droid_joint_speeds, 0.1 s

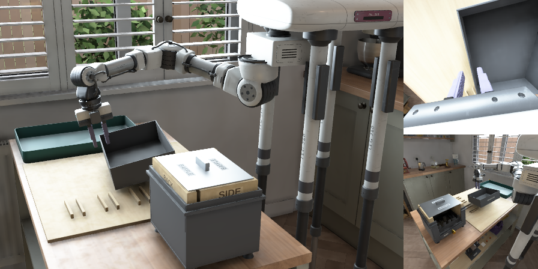R joints 56 103 -95 89 -69 93 122, 748 -102 137, -18 5 -98, -98 1 18, 30. Torso joints 622. Base. Camera 957 1464 711, -32 -89 -33, -94 33 1

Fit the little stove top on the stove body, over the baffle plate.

[-0.14, -0.02, -0.23, 0.16, -0.22, -0.08, 0.30, 0.73, -0.001, 0.000, 0.000, 0.00]
